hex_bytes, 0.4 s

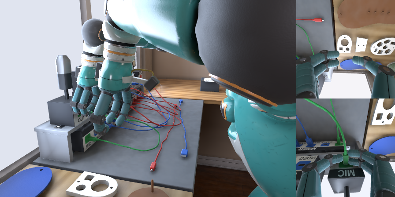R -185 214 608, -19 98 3, -25 -2 -97, 9, tips 0 -14 130, 12 12 130, -12 13 131. L -83 182 419, -19 98 6, -28 1 -96, 28, tips 0 23 130, 12 -21 130, -12 -22 131. Base. Camera 346, 0 27 96, 100 1 0

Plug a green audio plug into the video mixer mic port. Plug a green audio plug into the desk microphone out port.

8037FF7F7800800800C5880078580180087780980087F7F78407217F57977FD5EDC74800800800800800800800800800800800800
